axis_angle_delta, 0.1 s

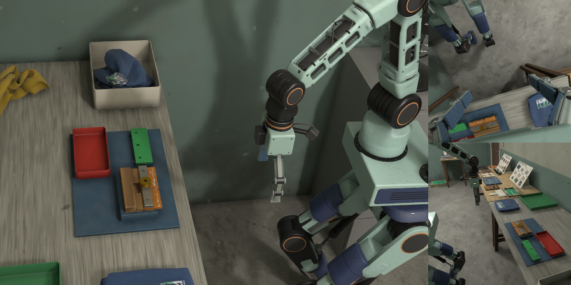R 394 176 226, 0 0 -100, 0 100 0, 138. Base. Camera 778 1347 1365, -15 -75 -65, -99 13 8

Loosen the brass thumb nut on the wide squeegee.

position: 0.2 0.0 -0.1; rotation: -0.05 1.00 -0.02 0.3
base: 4.5 0.1 0.1
